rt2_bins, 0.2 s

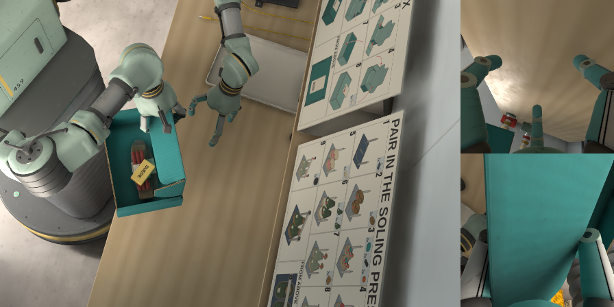R 440 84 282, 14 2 -99, -90 -41 -14, 27, tips 0 -19 147, 21 13 145, -19 10 145. L 492 211 73, -9 -39 -92, 43 81 -39, 111, tips 0 64 147, 54 -31 147, -55 -32 147. Base. Camera 842 -336 1593, -16 31 -94, 84 54 4

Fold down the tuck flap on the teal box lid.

0 138 134 112 126 119 109 234 128 127 129 128 128 128 128 128 128 134 143 152 128 133 146 57 128 128 128 128 128 128 128 128 128 128 128 128
